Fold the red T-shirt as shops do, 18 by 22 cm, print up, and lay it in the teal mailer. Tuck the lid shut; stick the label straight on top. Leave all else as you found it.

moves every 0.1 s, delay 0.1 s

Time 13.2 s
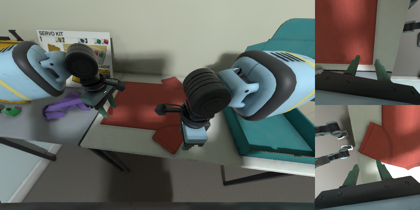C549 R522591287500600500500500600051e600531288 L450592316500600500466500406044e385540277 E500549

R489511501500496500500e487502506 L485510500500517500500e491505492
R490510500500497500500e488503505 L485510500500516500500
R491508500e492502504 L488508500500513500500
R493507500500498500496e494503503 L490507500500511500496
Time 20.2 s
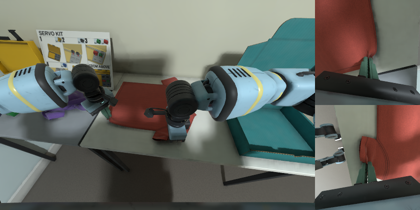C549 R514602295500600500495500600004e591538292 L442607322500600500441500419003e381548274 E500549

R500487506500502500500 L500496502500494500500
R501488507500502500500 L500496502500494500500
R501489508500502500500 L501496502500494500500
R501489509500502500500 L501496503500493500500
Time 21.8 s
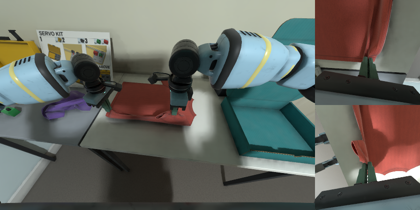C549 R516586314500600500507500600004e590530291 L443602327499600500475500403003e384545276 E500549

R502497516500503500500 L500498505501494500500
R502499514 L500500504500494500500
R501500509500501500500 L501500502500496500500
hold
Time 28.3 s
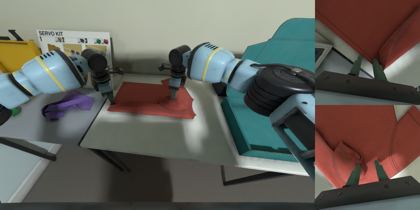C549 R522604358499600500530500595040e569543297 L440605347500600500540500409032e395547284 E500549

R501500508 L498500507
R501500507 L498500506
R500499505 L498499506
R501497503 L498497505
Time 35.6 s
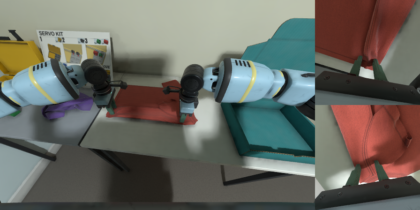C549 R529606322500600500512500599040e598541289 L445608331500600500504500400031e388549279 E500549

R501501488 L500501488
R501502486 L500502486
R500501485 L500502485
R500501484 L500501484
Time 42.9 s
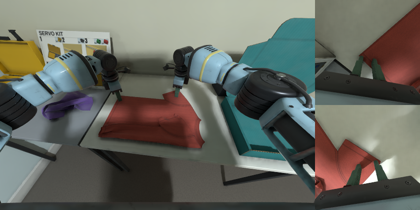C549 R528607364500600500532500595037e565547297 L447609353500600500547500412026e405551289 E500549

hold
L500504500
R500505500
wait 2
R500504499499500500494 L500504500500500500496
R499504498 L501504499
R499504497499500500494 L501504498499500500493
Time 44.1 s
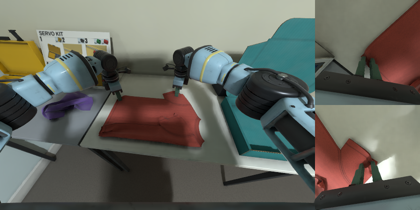C549 R528607363500600501532499595020e567547297 L448609353500600501547500412013e404551289 E500549

R499504497 L501504497
R499504497499500500495 L501504498499500500497
R499504496 L501504498
R500505496500500500497 L501504498499500500497
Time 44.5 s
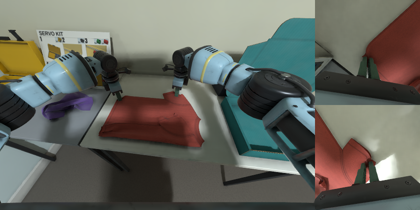C549 R527607362500600500532500595010e568547297 L448609352500600501547501412006e404551288 E500549

R499504496 L501504497
R499504496499500500495 L501504497
R499504497
R500505497 L501504498
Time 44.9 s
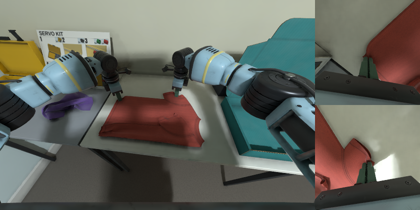C549 R527607361500600501532499595003e570547297 L448609351500600500547500412002e403551288 E500549

hold
R500504499
hold
hold
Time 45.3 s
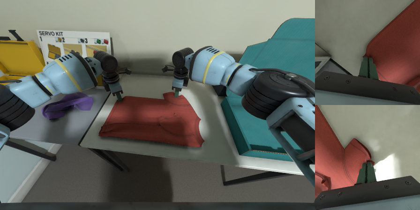C549 R527607360500600500532500595003e570547297 L449609351500600500547500412002e403551288 E500549

hold
L500504499500501500500
R500502499
R500499499 L500503499499502500500
R500496499500499500500 L500501499499503500500
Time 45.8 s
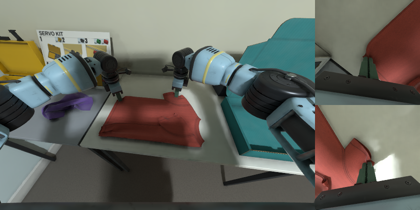C549 R527607360500600500532500595003e570547297 L449609351500600501546501411002e403551288 E500549

R500492499500498500500 L500499499500504500500
R500489499500498500500 L500498499500505500500
R499487498500498500500 L500496499500506500500
R499486496500498500500 L500495498500506500500
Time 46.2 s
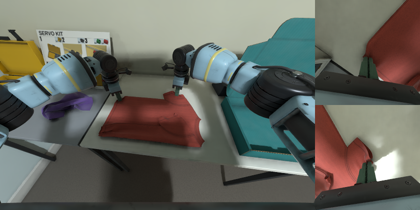C549 R527603359500600500529500596003e571545296 L449608350500600500540500409002e403551288 E500549

R499486494500498500500 L499494498500506500500
R499486493500498500500 L499494498500506500500
R500487493499498500500 L500495497500506500500
R499487492499498500500 L500496497500506501500
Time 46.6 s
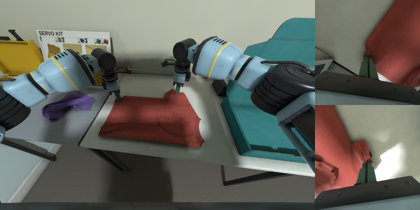C549 R526597356500600500527500596003e574542296 L449605349500600501532500405002e402550287 E500549

R499488490500497500500 L499496497499506501500
R499488489 L499495496499507500500
R498489489500498500500 L500495496500507500500
R498489488499498500500e507490498 L500496496500506500500
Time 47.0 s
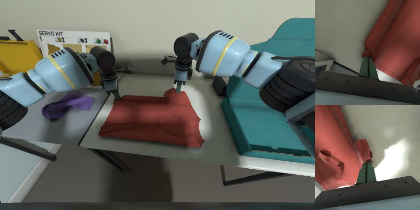C549 R526591352500600500523500597003e578539295 L448603348500600500522500403002e401549287 E500549

R498490487499498500500 L499497495500506500500
R498491486500497500500 L499497495500506500500
R498492485 L499497495500506500500
R498493485500498500500 L500497495500507500500
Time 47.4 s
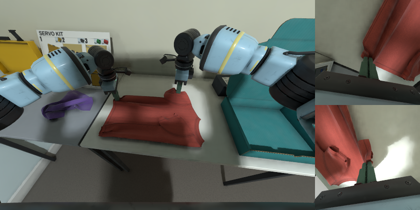C549 R525587346500600500520500598003e581536295 L448602346500600500513500401002e399549286 E500549

R498494484500498500500 L500497494500506500500
R499494484500498500500 L499497494500506500500
R498495484499497500500 L499498494500506500500
R498496483499497500500 L499499494499506500500
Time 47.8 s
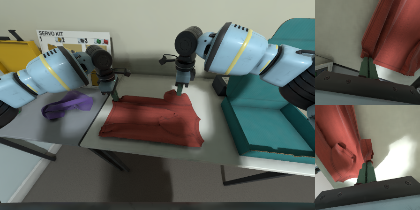C549 R524585339500600500517500599003e586535293 L448601343500600500504500400002e397548285 E500549

R498497483 L499499494499506500500
R498498483500498500500 L499499494500507500500
R497499483500497500500 L499499494500507500500
R497500483e507496497 L499500494500506500500
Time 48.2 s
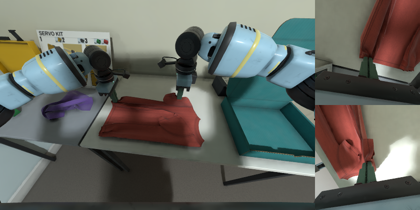C549 R524584332500600500513500599003e589534292 L447600341500600500494500400002e395548284 E500549

R498501483499498500500 L500501494500506500500
R498501483499498500500 L500501494500506500500
R498503483500497500500 L499501494500506500500
R498504483 L499501494500506500500e495497497
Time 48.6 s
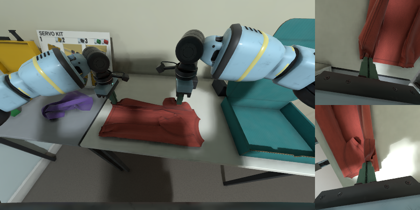C549 R522584324500600500510500599003e591534291 L447601338500600500485500401002e393548283 E500549

R498505484500498500500 L499502495500506500500
R498506485499498500500 L499501495500507500500
R498506485499497500500 L499502495499507500500
R498507486500497500500 L499503495500506500500
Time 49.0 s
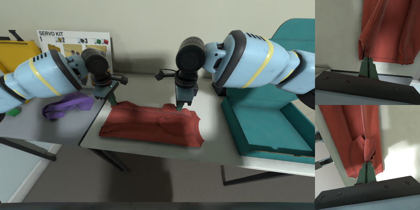C549 R522586317500600499507501600003e593535291 L447601336500600500475500403002e391548282 E500549

R498508486 L500503495500506500500
R498509487500498500500 L499503496500506500500
R499509488500497500500 L499503496500506500500
R499510489 L500504496500506500500
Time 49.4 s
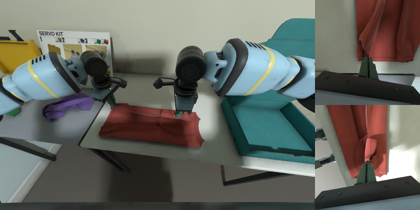C549 R521590311500600500503500600003e595537291 L446602334500600500467500406002e390548281 E500549

R499511490500498500500 L500504496500506500500
R499511491499497500500 L500504497500507500500
R499511492e501504500 L500504497500506500500
R499512493500498500500e500501500 L499505497500506500500
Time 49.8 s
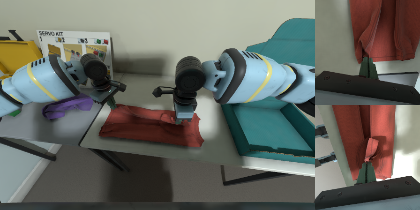C549 R520595307501600499499501600003e595539290 L447604332500600500458500409002e389549280 E500549

R500512494501498500500e503504499 L499505498500506500500
R500512495500497501500e500507500 L500504499500506500500
R500512496 L500504499499506500500
R500511497500498500500 L500503499500505500500
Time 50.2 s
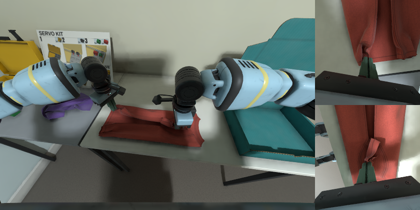C549 R520600305500600499496501600003e596541290 L446606331500600500450500414002e388550279 E500549

R499509498 L500502500500504500500
R499507499500499500500 L499503500500504500500
R500504500500499500500
R500503501 L500501500500501500500
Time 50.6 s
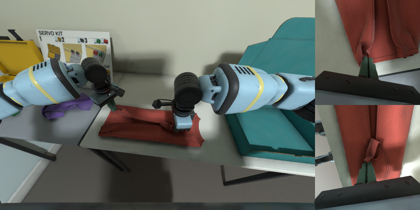C549 R520603304500600500494500600003e596543290 L446607331500600500444500417002e388550279 E500549

hold
L500501500
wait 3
R501500501 L500500500
R501499502 L500499501
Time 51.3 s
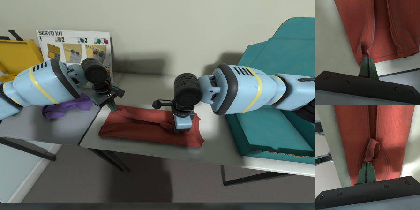C549 R520604304500600500494500600003e596543290 L446607331500600500444500417002e388551279 E500549

R501499504 L500499502
R501499505 L500499502
R500499506 L501499502
R500498505 L501498502
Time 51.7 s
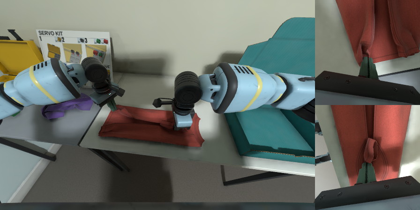C549 R521603306500600500494500600003e596543290 L446606332500600500444500417002e389551280 E500549

R501499504 L500498502
R501499504
L500500501
hold
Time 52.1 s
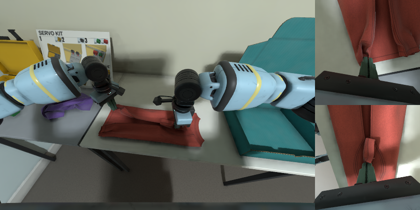C549 R521603308500600500494500600003e596543290 L446606332500600500444500417002e389550280 E500549

hold
hold
R500500499500500500510 L500500499500500500510
R500500498500500500511 L499500499500500500508
R500499497 L498499498
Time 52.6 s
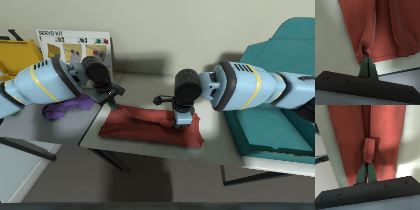C549 R521602308500600500494500600012e596543290 L447606332500600500444500417006e389550280 E500549

R500499496500500500509 L499499498500500500506
R500498496 L499499498
R500498497500500500509 L498499498500500500507
R500499496 L498499497e497494498
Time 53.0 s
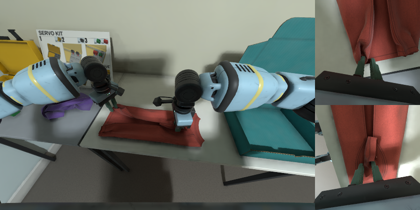C549 R521602306500600500494500600023e596543290 L446606332500600500444500417016e388550279 E500549

R500499496500500500504 L498499497500500500503e498495499
R501499497
R500499498
L500500499
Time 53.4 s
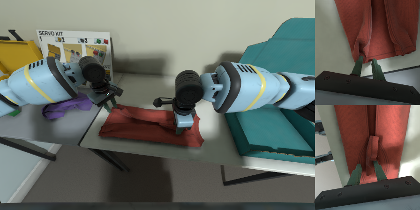C549 R521602305500600500494500600036e596543290 L445605331500600500444500417026e387549279 E500549

hold
hold
hold
R500500499
R500501499 L500501499
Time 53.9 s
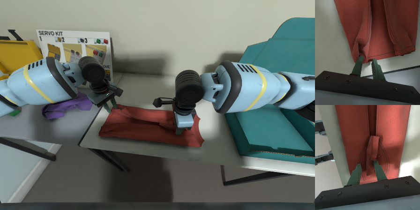C549 R521601304500600500494500600036e596542290 L445605330500600500444500417026e387549279 E500549

R500502498 L499501498
R500502496 L498501498
R500502495 L498502497
R499503494 L498502495
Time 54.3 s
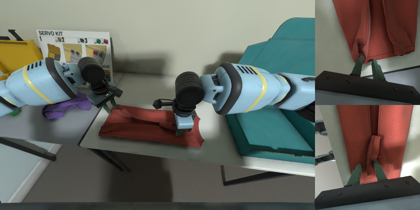C549 R521602303500600500494500600036e597543290 L445606330500600500444500417026e387549278 E500549

R499502492 L498502494
R499501491 L498501494
R499501490 L497500493
R498501488 L497500492
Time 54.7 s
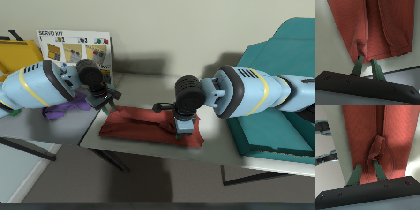C549 R520603300500600500494500600036e597543290 L444606327500600500444500417026e385550277 E500549

R498500487 L497500491
R498500487e500497500 L496500491
R498501486 L496500492
R498500487 L496501492
